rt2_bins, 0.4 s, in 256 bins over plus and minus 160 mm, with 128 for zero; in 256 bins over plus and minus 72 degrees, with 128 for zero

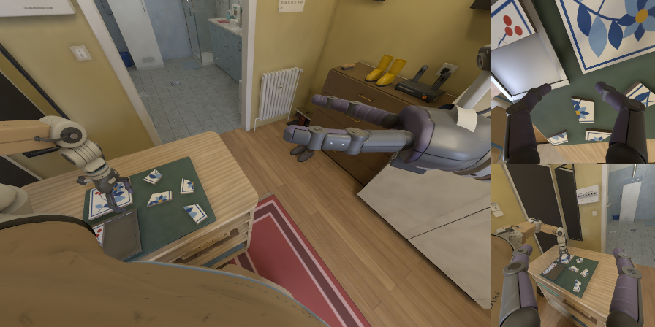R 279 49 534, 11 99 -8, 97 -12 -20, 126, tips 0 -74 146, 0 74 147. L 187 593 70, -7 -10 -99, 85 52 -11, 71, tips 0 44 146, 0 -43 146. Base. Camera 71 60 649, 61 23 -75, 38 -92 2

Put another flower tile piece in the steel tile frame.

0 128 128 128 128 128 128 0 128 128 128 128 128 128 190 138 128 131 119 183 112 128 128 128 128 128 128 128 128 128
